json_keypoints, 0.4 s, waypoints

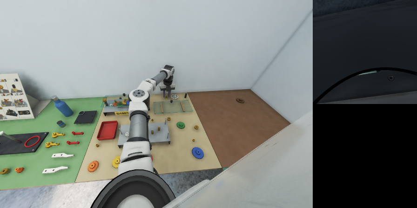R 804 -400 24, 0 0 -100, -31 -95 0, 30. Base. Camera 243 -35 588, 64 -31 -71, -43 -90 0
{"arm": {"points": [804.7, -399.6, 143.5, 811.8, -375.8, 23.5, 796.6, -423.3, 23.5]}, "base": [0.0, 0.0, 0.000]}

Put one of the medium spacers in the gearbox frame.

{"arm": {"points": [805.4, -399.4, 135.0, 812.7, -375.7, 14.9, 797.4, -423.3, 15.0]}, "base": [0.0, -0.1, 0.000]}
